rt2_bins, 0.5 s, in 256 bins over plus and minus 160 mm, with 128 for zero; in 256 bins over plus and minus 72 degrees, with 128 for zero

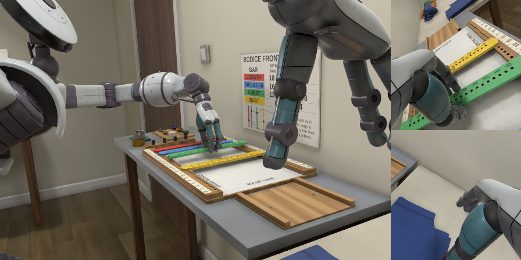R 479 -710 268, 0 0 -100, 100 0 0, 119, tips 21 -14 152, 30 130 154, 6 130 155. L 690 144 43, 0 -5 -100, -8 100 -5, 29, tips 21 -33 153, 29 -82 155, 6 -83 154. Camera 224 -984 363, 34 92 -20, 93 -36 -6

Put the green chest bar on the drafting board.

0 128 128 128 128 128 128 0 128 128 128 128 128 128 128 128 128 128 128 118 128 129 128 226 128 128 128 128 128 128 128 128 128
